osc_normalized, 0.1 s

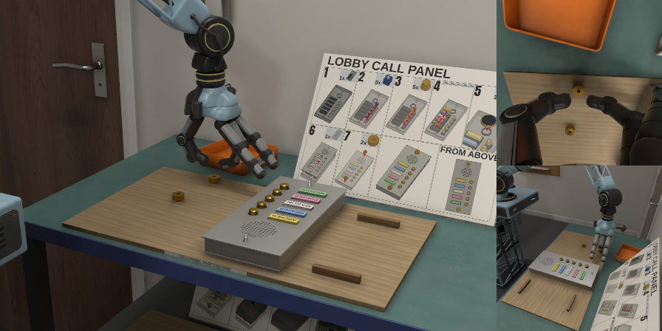R 754 -83 48, 0 -3 -100, -1 -100 3, 25, tips 0 -26 158, 30 124 157, 0 22 160, -30 124 158. Camera -432 -747 557, 84 41 -35, 44 -90 1

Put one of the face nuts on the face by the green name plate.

[0.000, 0.001, -0.026, 0.000, 0.000, 0.000, 0.66, 0.000, 0.000, 0.000, 0.000, 0.000, 0.000, 0.000, 0.000, 0.000, 0.000, 0.000, 0.000]
